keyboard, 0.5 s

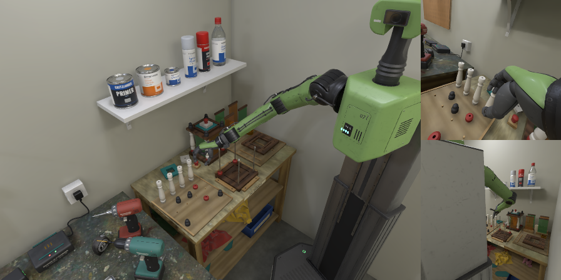R -93 889 1044, -34 91 -23, -92 -27 30, 41, tips 15 19 124, 24 75 125, 6 76 125, -10 40 66. Base. Camera 1067, -3 58 81, 100 5 0

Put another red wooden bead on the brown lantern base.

> d19 f4 s78 k10 e22 l7
